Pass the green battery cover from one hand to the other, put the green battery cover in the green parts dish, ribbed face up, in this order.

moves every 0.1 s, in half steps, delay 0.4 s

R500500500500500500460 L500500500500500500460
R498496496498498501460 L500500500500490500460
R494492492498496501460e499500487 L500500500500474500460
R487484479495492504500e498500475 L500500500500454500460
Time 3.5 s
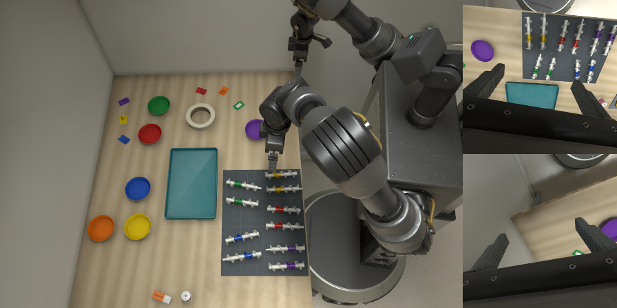C561 R547775489500600500485500401110e537656452 L518743383500600500485500401110e538639329

R481474465492488506460e507490469 L499500498500440500469
R475466454489482509461e523474473 L499500498500432500500
R472460447485480511500 L502498499500428500500
R473456444485478511500 L503498501500428500500
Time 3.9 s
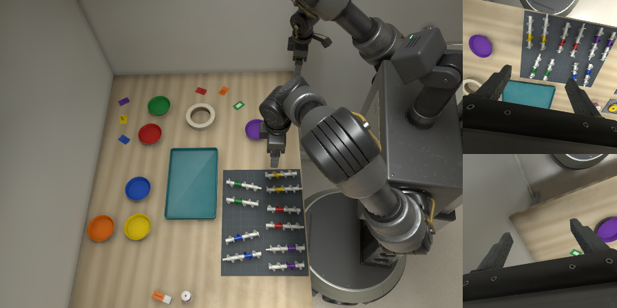C561 R546774488499600499487499401088e538655451 L519743384500600500497500400082e537639329

R475454443485478511500 L501500502500426500500
R476456441485478511500 L500502500500428500500e494504496
R477454440483478511500 L499500498500428500500
R480454441483478511500 L499498498500428500500
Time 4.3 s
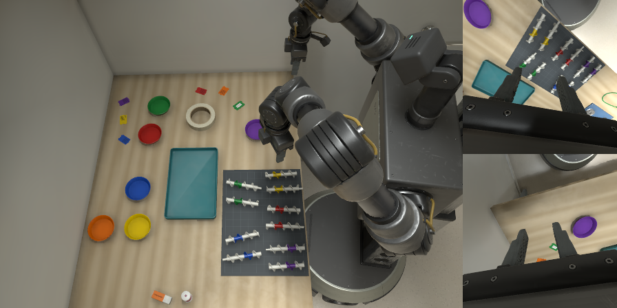C561 R541767478494599490500490401042e541651445 L518743383500600500545500411058e535640328

R484454440483478511500e540470488 L500498500500428500500
R485454437485478511500e542472487 L501500502500428500500
R487454438485478511500e536478483 L500502500500428500500
R490452439485478511500e521490472 L500500500500428500500
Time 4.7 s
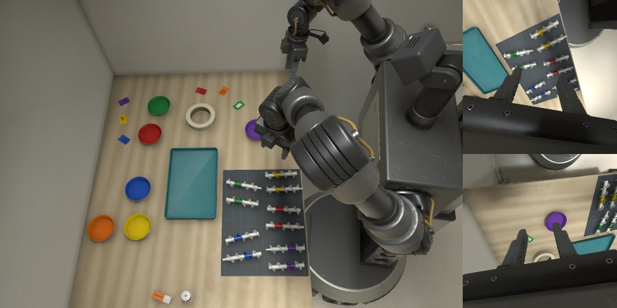C561 R536757466489597477517480404042e549644439 L518743383501600500584499446058e533642327

R492452438483478511500e520492475 L502500499500428500500
R494454438483478511500e525486483 L500500500500428500500
R498454438483478511500e533482491 L500500500498428501500
R501452439485478511500e534482493 L500498500498428501500
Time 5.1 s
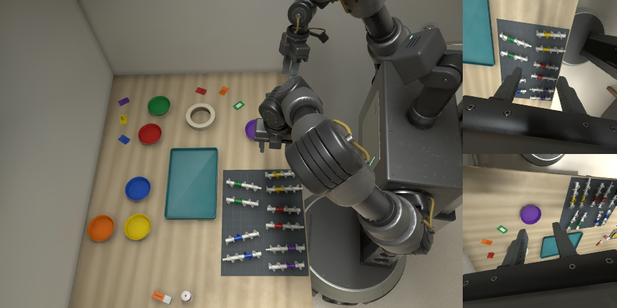C561 R533747453486593465534471410042e558639435 L518743383501600500600499496058e531643326

R503452438485478511500e534484494 L503500501500428500500
R503456440485478511500e531486496 L502500499500428500500
R503462445486480508500e527490497 L499500498500426500500
R505470459490486506500e520492501 L500500500500434500500
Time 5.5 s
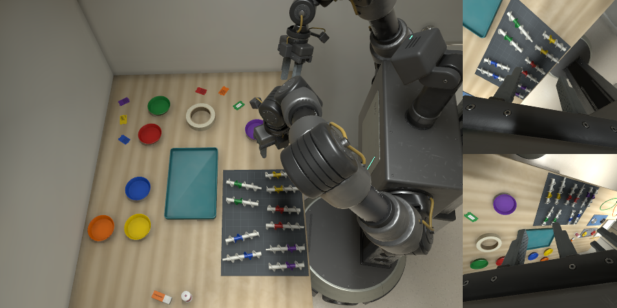C561 R532737440486587453550465421042e563636431 L518743383500600500588500547058e529644325

R505478474492490506500e513494501 L500500500500448500500
R503488486e505498502 L500500500500468500500
hold
hold
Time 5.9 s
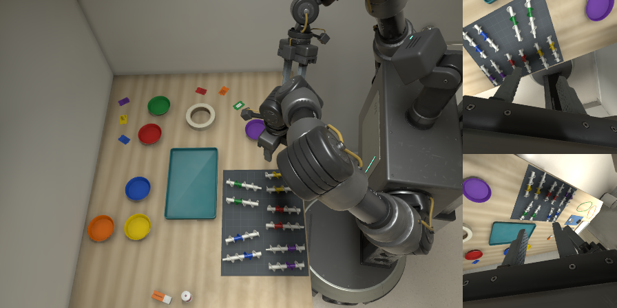C561 R533729428488581443563462433042e570633429 L518743383500600500553500585058e528646324

L500500500500500500500
B500500496
B500500485
B500500471
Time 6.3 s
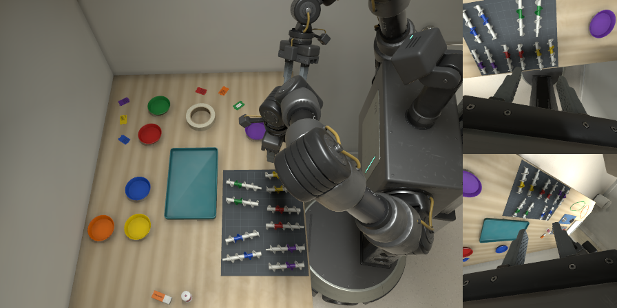C561 R533726425488579440566461436042e572632428 L518743383500600500536500593058e527646324

R502500504 L502500504 B500500457
B500500446
L502500504 B500500437
R503500501 B500500431
B500500428
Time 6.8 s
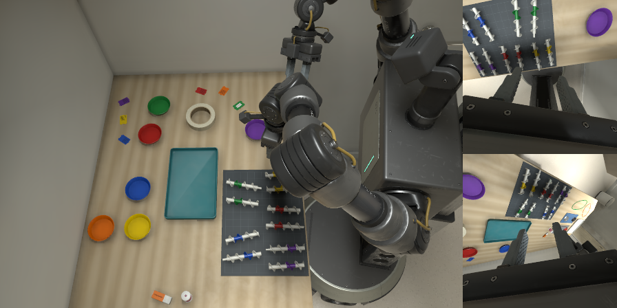C561 R535726429486579441563462433042e574632430 L519743387501600500539499592058e524646328

B500500427
B500500431
B500500437
B500500446
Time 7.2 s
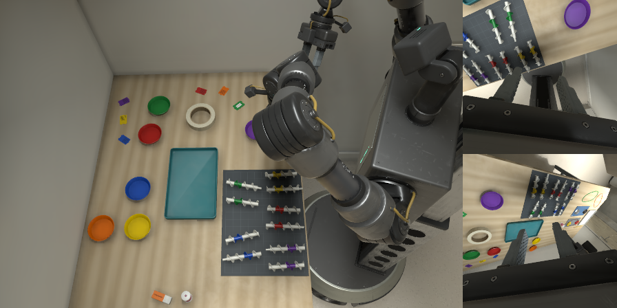C561 R546727443475579444550461422042e584632437 L522743405501600500556500583058e517646346

B500500457
B500500470
R497500499 B500500485
R497500497 L497500497
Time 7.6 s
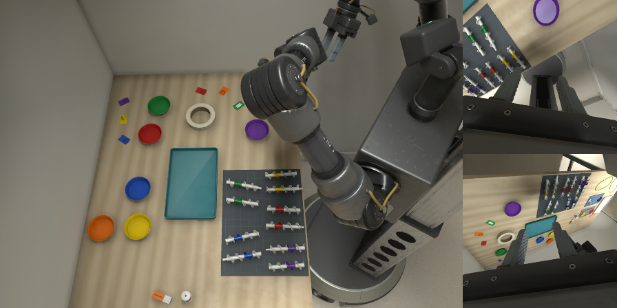C561 R562727456464579451533461414042e598632442 L530743424500600500572500570058e512646367

hold
hold
hold
hold
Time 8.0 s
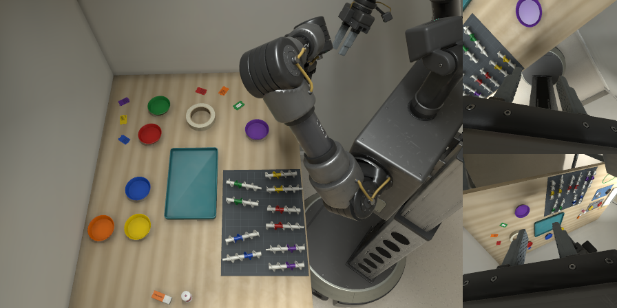C561 R570727461459579455524461411042e604632444 L536743432500600500578500562058e512646377

L493508509
L480520519
L462536533
L446550548
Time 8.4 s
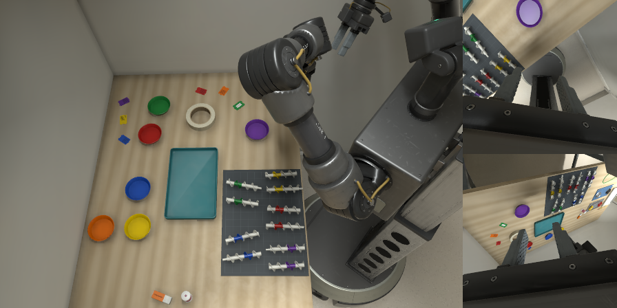C561 R569727460459579455524461411042e604632443 L535743432501600500578500562058e512646377

L439560557
L436562561
L436562559501498502500e491550551
L436562559e495552552
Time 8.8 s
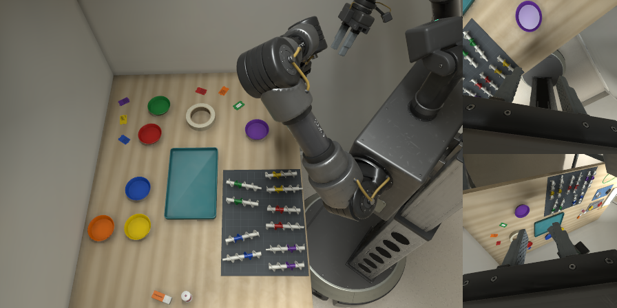C561 R569727460459579455524462411042e604632443 L531747435501600500578500562058e510650380

L436562561e495558552
L436564561e487570548
L436568561e479588548
L441572557e480598547
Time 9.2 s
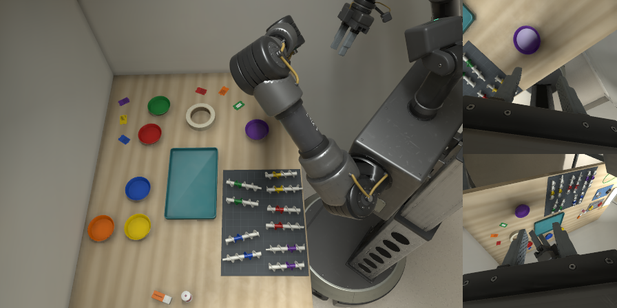C561 R569727460459579455524462411042e604632443 L518759448501600499578500563058e507660391

L445578551e486602545
L453584543503498501500e492606542
L464588534e498602538
L476590525e501594528
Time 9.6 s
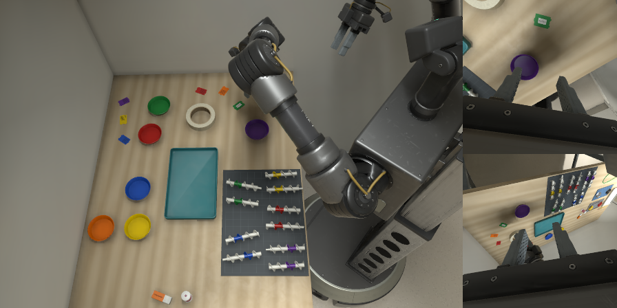C561 R569727460459579455524462411042e604632443 L505773460500600499578500563058e504675402

L486570514501500502500e503566518
L495548504e502544510
L501522502e496524502
Le497508499
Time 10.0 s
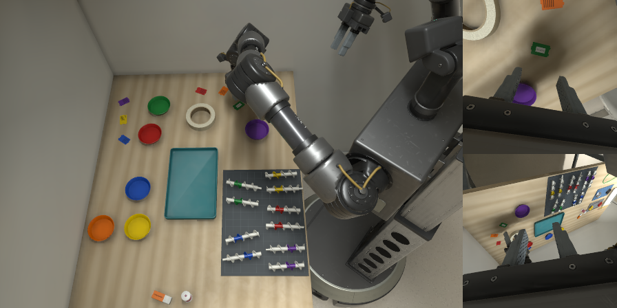C561 R569727460459579455524462411042e604632443 L495790469501600500577500564058e503697411

hold
L500500500
hold
L498504501
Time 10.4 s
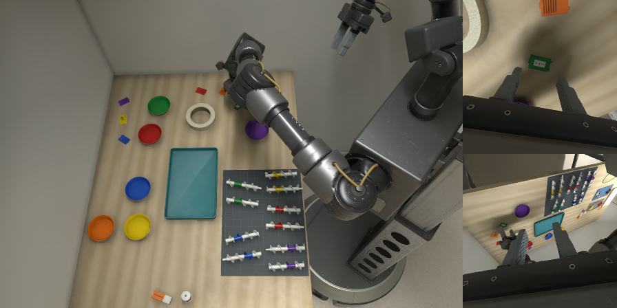C561 R569727460459579455524461411042e604632443 L493801471500600500577500564058e503708413

L494514502
L493526505
L495536504e508540508
L497536503e503538507
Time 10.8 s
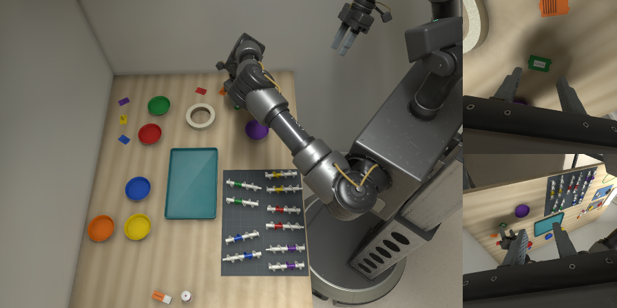C561 R569727460459579455524461411042e604633443 L493801471500600500577500564058e503707413

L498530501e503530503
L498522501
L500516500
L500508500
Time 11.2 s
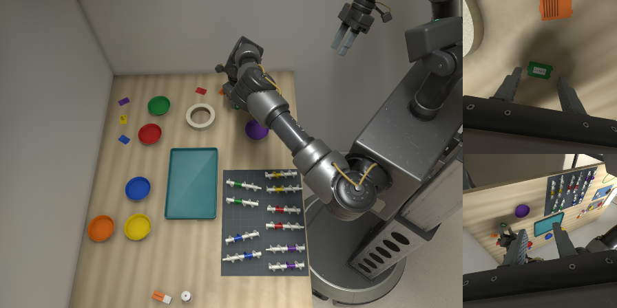C561 R569727460459579455524462411042e604632443 L492807472500600500577500564058e504712415

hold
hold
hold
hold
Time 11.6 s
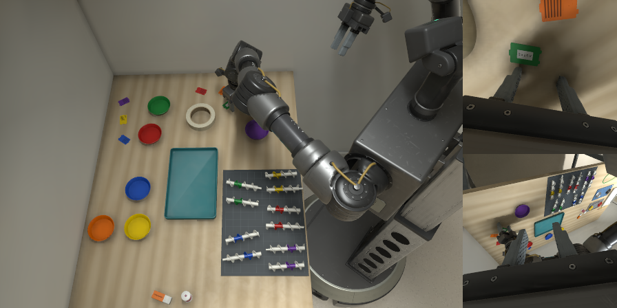C561 R569727460459579455524461411042e604632443 L491811472500600500577500564058e505717415

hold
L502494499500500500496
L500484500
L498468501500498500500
